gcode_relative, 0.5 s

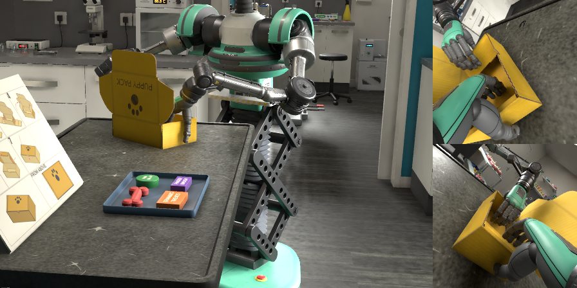R 533 -89 50, 27 32 -91, 8 93 35, 52, tips 14 15 124, 21 82 125, 4 82 125, -12 79 122, -27 80 110. L 531 89 20, 16 2 -99, 9 100 4, 72, tips 15 -4 124, 21 -92 125, 4 -89 125, -13 -90 121, -28 -92 108. Base. Camera 2000 1317 484, -78 -57 -25, -59 80 2

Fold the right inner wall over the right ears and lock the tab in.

T1 G91 G1 X-1.5 Y-2.7 Z-18.2 A-15.4 B4.7 C-0.4 S38.3
T1 M100 (thumb) 1.3 4.5 0.3
T1 M100 (index) -0.3 -4.3 -0.1
T1 M100 (middle) 0.0 -4.3 0.1
T1 M100 (ring) 0.0 -3.0 0.0
T1 M100 (little) 0.0 -2.6 -0.2
T2 G91 G1 X0.0 Y0.0 Z0.0 A0.0 B0.0 C0.0 S56.1
T2 M100 (thumb) -0.4 -3.8 0.5
T2 M100 (index) -0.1 -1.9 -0.1
T2 M100 (middle) 0.0 1.7 0.0
T2 M100 (ring) 0.0 3.7 0.0
T2 M100 (little) -0.2 3.3 0.8
